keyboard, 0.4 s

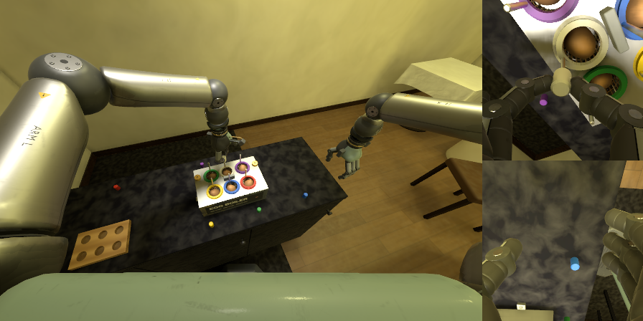R 428 584 426, 1 100 0, 42 -1 -91, 77, tips 0 -49 145, 23 47 147, 0 46 147, -23 47 146. L -77 546 449, 1 100 2, -32 2 -95, 11, tips 0 14 143, 23 -89 140, 0 -15 146, -23 -80 144. Base. Head 0 52. Camera 1614, 0 78 62, 100 0 0

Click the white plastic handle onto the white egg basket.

L> a1 f8 s1 x11 index 0 6 4
